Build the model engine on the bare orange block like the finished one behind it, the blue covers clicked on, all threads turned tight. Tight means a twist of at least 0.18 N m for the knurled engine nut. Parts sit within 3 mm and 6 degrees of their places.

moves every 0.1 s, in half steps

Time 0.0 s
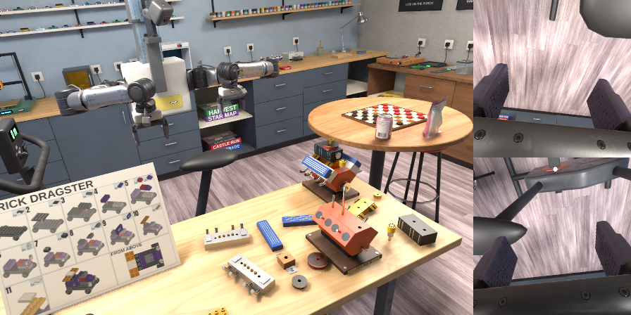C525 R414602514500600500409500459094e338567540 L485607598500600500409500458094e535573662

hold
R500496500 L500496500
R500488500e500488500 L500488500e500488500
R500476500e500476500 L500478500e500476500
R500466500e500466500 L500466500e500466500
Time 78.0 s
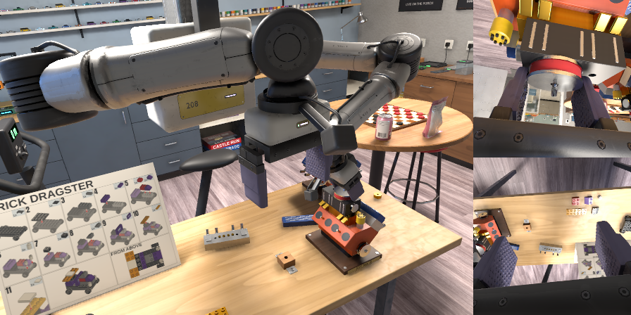C525 R512556341500600500414500448094e433520359 L564614428546586521459500591053e602538463

hold
hold
hold
hold
hold
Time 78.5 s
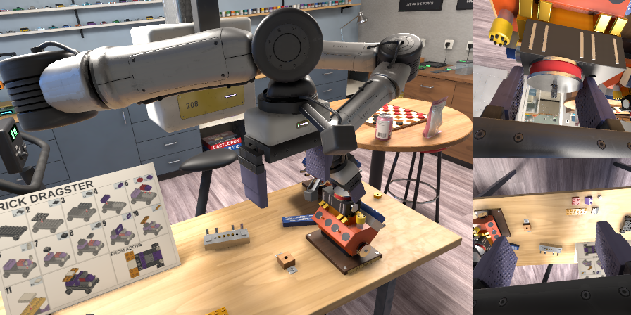C525 R512556341500600500414500448094e433520359 L564615428546586521459500591063e602539463

hold
hold
hold
hold
hold
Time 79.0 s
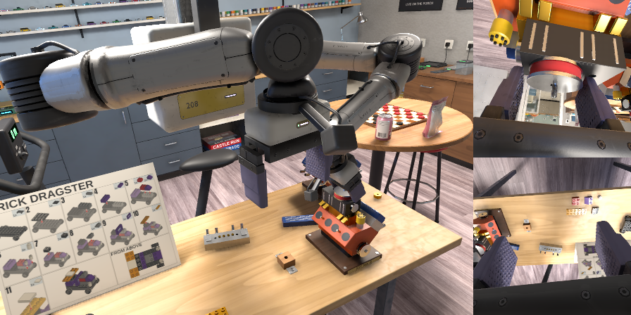C525 R512556341500600500414500448094e433520359 L564615428546586521459500591063e602539463

hold
hold
hold
hold
hold
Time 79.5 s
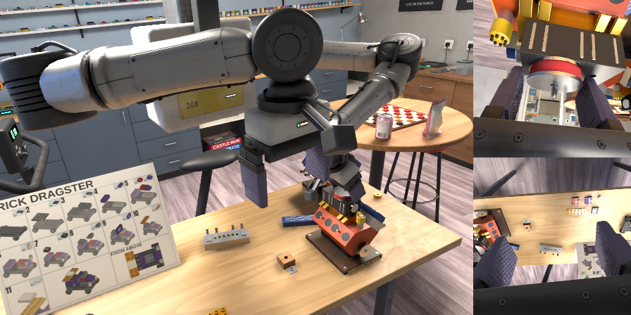C525 R512556341500600500414500448094e433520359 L564615428546586521459500591063e602539463

hold
hold
hold
L493486497
L483470492
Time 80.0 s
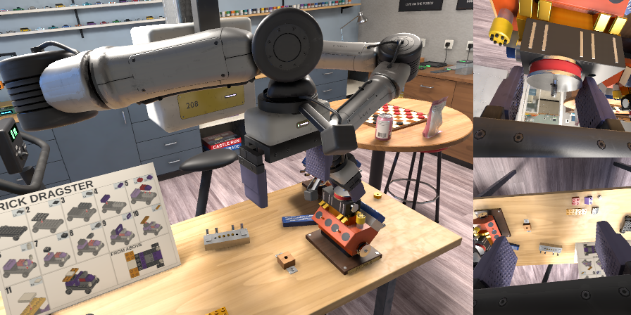C525 R512556341500600500414500448094e433520359 L564614428546586521459500591063e602538462

L471458488499502503500
L460454491499504506483
L448472501498510516500
L434500513500516524500e497502492
L424534530497518528500
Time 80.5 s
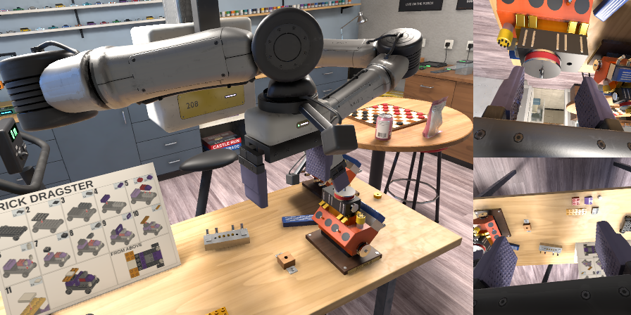C525 R512556341500600500414500448094e433520359 L551606428538591517466497594057e600535459

L415560542496520529500
L421578551495520528500
L433586555495518525500
L455590559494518523500
L476592562493518522500
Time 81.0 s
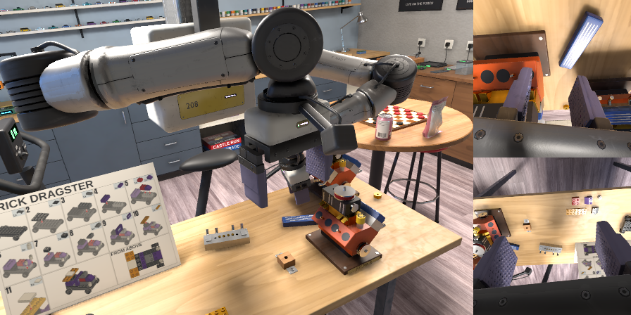C525 R512556341500600500414500448094e433520359 L533626441517598507484495599046e599553461

L502594561493516522500
L520592559493516522500e530540581
L532580551494514516500
L533562538495510511500e521526575
L524544522e511530560
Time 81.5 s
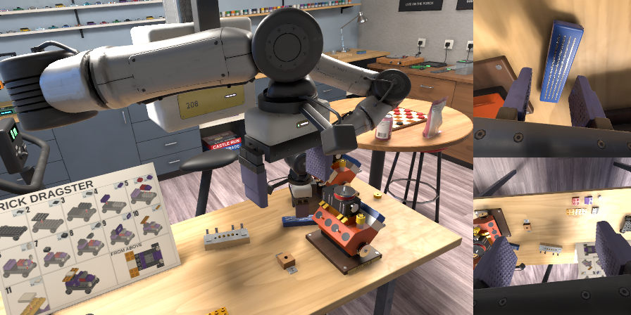C525 R512556341500600500414500448094e433520359 L537649455501600501498499600046e605565480

L513528513e505522535
L504512502498500501500
L502502499
hold
hold
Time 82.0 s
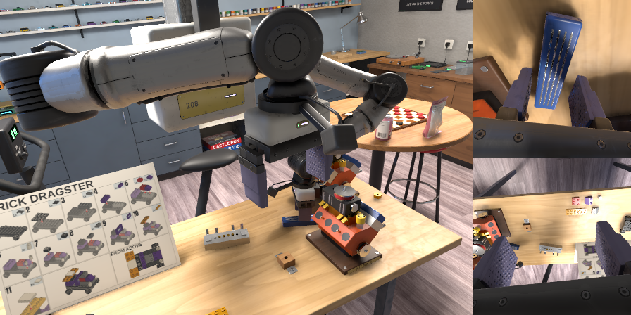C525 R512556341500600500414500448094e433520359 L539653457500600500499500600046e606568485

L499510498
L500518500
L500524500
L500526500
L499522498
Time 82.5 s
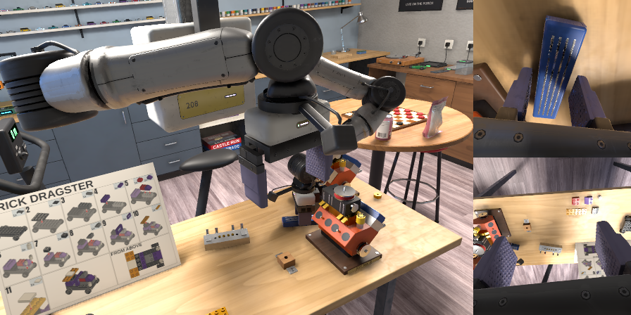C525 R512556341500600500414500448094e433520359 L539658457500600500499500600046e604570485

L497514499
L500506500
hold
hold
L500500500500500500460
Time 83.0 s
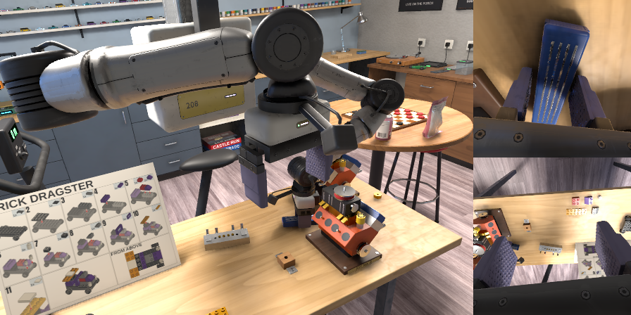C525 R512556341500600500414500448094e433520359 L539659457500600500499500600046e604571485

L500500500500500500460
L500500500500500500460
hold
hold
hold
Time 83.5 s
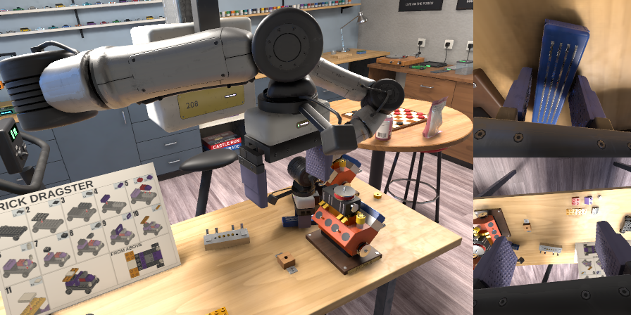C525 R512556341500600500414500448094e433520359 L539659457500600500499500600046e604571485

hold
hold
L500500500500500500463
hold
hold
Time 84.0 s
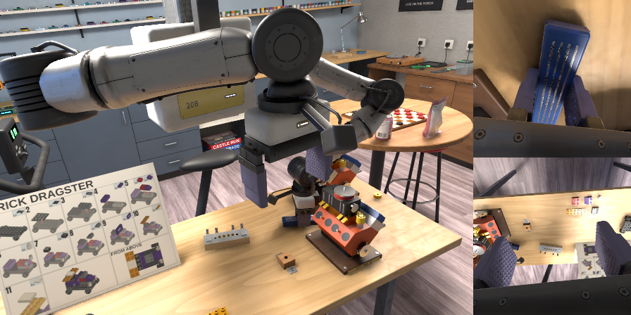C525 R512556341500600500414500448094e433520359 L539659457500600500499500600033e604571485

hold
hold
hold
L500490500
L496480498
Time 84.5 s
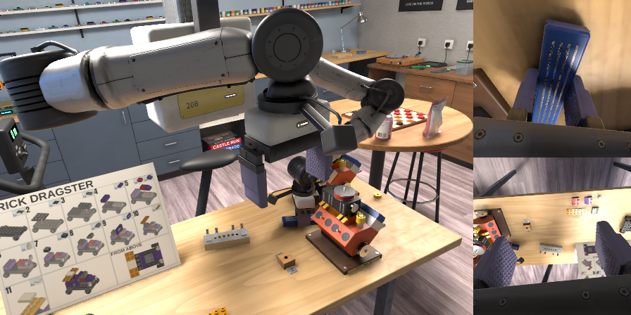C525 R512556341500600500414500448094e433520359 L539659457500600500499500600033e604571485

L481474493
L461474488500498500500
L431472479500496500500
L407468473500494500500
L391470467500492500500e436538413
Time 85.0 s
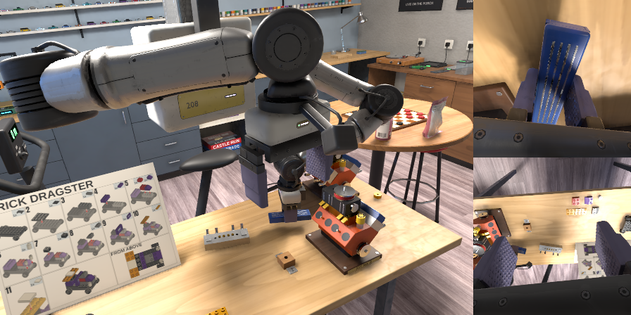C525 R512556341500600500414500448094e433520359 L528652453500600500496500600033e598575474

L386474466500490500500e423540410
L384484464500490500500e413544417
L384492467501492502500e405546427
L384500467501492502500e400544434
L391504467500492500500
